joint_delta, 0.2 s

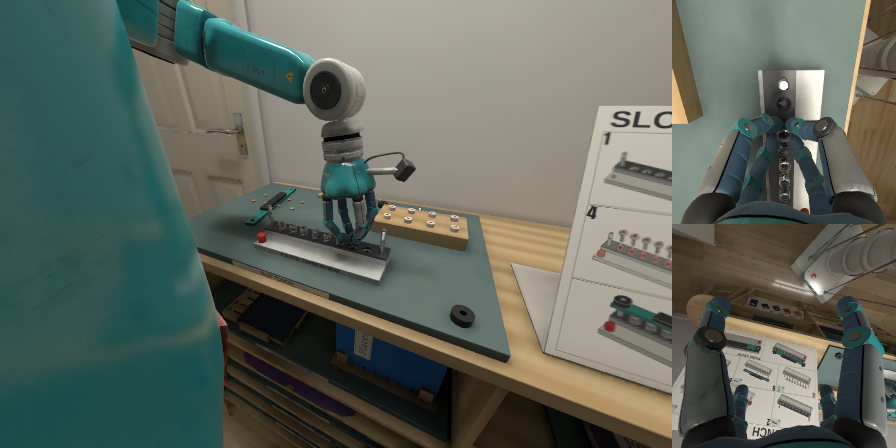R joints 127 60 -104 112 -54 76 155, 383 -167 317, 0 0 -100, 0 100 0, 126, tips 0 -73 123, 72 0 123, 0 72 123, -72 0 123. L joints 52 86 -69 129 -101 63 -48, 343 329 70, 8 -14 -99, -27 -96 11, 10, tips 0 12 123, 12 0 123, 0 -12 123, -12 0 122. Torso joints 485. Base. Head 55 28. Camera 129 75 266, 51 72 -47, 82 -57 0

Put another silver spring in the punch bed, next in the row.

L494496497498491496502490t500496498i495501498m500507496r505501498 B500500500 E499500
